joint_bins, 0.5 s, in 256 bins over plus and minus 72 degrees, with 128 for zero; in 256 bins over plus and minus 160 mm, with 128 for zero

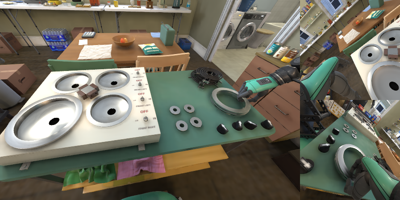R joints 85 75 -74 51 124 -93 -103, 470 -557 814, 0 -1 -100, 22 98 -1, 7, tips 18 30 106, 18 62 108, 6 44 71, -10 41 63, -21 39 57. L joints 89 82 -47 109 81 -84 25, 517 380 1024, 0 0 -100, -100 0 0, 96, tips 15 12 123, 21 -106 124, 4 -106 125, -13 -107 122, -28 -104 102. Torso joints 157. Base. Head -10 33. Camera 191 -15 1196, 67 -14 -73, -17 -98 4

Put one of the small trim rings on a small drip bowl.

138 126 136 119 127 111 132 0 128 129 128 128 127 128 128 128 125 128 128 125 128 128 126 128 128 128 128 128 128 128 255 128 128 128 128 128 128 128 128 128 128 128 128 128 128 128 128 128 128 128 128 128
